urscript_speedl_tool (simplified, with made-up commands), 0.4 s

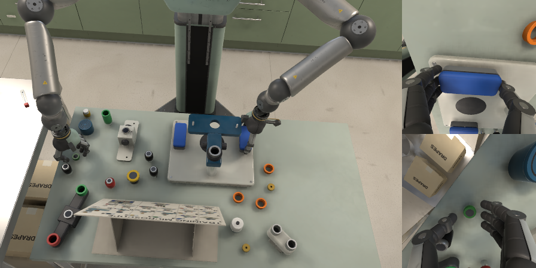R -430 1151 632, 0 100 0, 74 -1 68, 45, tips 0 -32 145, 23 30 147, 0 30 147, -23 30 147. L 233 1126 715, -17 99 0, -4 0 -100, 104, tips 0 63 145, 23 -59 147, 0 -59 147, -23 -59 147. Base. Camera 1182, 4 84 54, 100 -5 0

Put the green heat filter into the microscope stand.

right: speedl(in_tool([0.000, 0.002, 0.025, 0.01, -0.01, 0.00]), a=5)
right: rq_move(163)
right: set_thumb([0.000, 0.000, 0.000])
right: set_index([0.000, 0.000, 0.000])
right: set_middle([0.000, 0.000, 0.000])
right: set_ring([0.000, 0.000, 0.000])
left: speedl(in_tool([0.001, -0.001, 0.005, 0.00, 0.00, 0.00]), a=5)
left: rq_move(76)
left: set_thumb([0.000, 0.000, 0.000])
left: set_index([0.000, 0.000, 0.000])
left: set_middle([0.000, 0.000, 0.000])
left: set_ring([0.000, 0.000, 0.000])
set_base([0.000, 0.000, 0.000])
